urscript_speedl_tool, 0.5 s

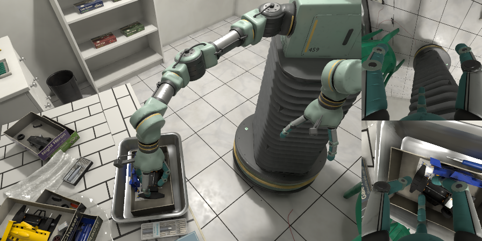R -156 681 341, -12 94 -31, 11 32 94, 48, tips 0 -32 147, 28 16 147, -28 16 146. L 363 611 451, 0 100 0, -99 0 16, 142, tips 0 82 147, 71 -41 147, -71 -41 147. Camera 1468, -6 74 67, 100 8 0

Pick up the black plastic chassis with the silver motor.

speedl(in_tool([-0.001, 0.008, 0.018, 0.00, -0.01, -0.01]), a=5) # right
rq_move(167) # right
set_thumb([0.000, 0.000, 0.000]) # right
set_index([0.001, 0.000, -0.002]) # right
set_middle([0.000, 0.000, 0.000]) # right
speedl(in_tool([0.000, 0.000, 0.000, 0.00, 0.00, 0.00]), a=5) # left
rq_move(0) # left
set_thumb([0.000, 0.000, 0.000]) # left
set_index([0.000, 0.000, 0.000]) # left
set_middle([0.000, 0.000, 0.000]) # left
